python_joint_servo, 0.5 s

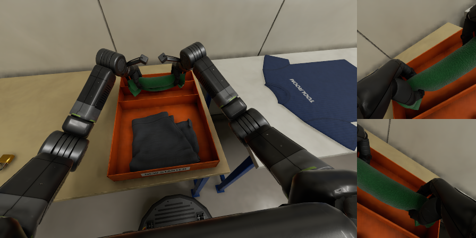R joints 56 9 -34 71 26 -76 30, 647 -73 119, -1 17 -99, 100 6 0, 17, tips 15 29 124, 21 61 126, 4 61 125, -13 56 122, -28 57 109. L joints 55 11 -34 72 27 -76 30, 647 93 118, -1 -17 -98, -100 5 0, 12, tips 16 -30 125, 21 -58 126, 4 -57 126, -13 -52 122, -28 -53 109. Torso joints 305. Base. Head -8 52. Camera 84 -10 586, 58 -9 -81, -14 -99 1
right.servo_j([0.972, 0.158, -0.597, 1.237, 0.446, -1.322, 0.526])
right.gripper.move(0.017)
right.move_thumb(0.015, 0.029, 0.124)
right.move_index(0.021, 0.061, 0.126)
right.move_middle(0.004, 0.061, 0.125)
right.move_ring(-0.013, 0.056, 0.122)
right.move_little(-0.028, 0.057, 0.109)
left.servo_j([0.964, 0.199, -0.587, 1.255, 0.475, -1.322, 0.515])
left.gripper.move(0.012)
left.move_thumb(0.016, -0.030, 0.125)
left.move_index(0.021, -0.058, 0.126)
left.move_middle(0.004, -0.057, 0.126)
left.move_ring(-0.013, -0.052, 0.122)
left.move_little(-0.028, -0.053, 0.109)
torso.move(0.305)
base.move(0.000, 0.000, 0.000)
head.move(-0.140, 0.909)

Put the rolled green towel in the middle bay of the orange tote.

right.servo_j([0.935, 0.147, -0.604, 1.178, 0.435, -1.248, 0.512])
right.gripper.move(0.015)
right.move_thumb(0.015, 0.031, 0.124)
right.move_index(0.021, 0.060, 0.125)
right.move_little(-0.027, 0.057, 0.109)
left.servo_j([0.931, 0.190, -0.594, 1.195, 0.469, -1.255, 0.491])
left.gripper.move(0.000)
left.move_thumb(0.015, -0.033, 0.124)
left.move_index(0.021, -0.056, 0.126)
left.move_middle(0.004, -0.056, 0.125)
left.move_ring(-0.012, -0.050, 0.121)
left.move_little(-0.028, -0.054, 0.109)
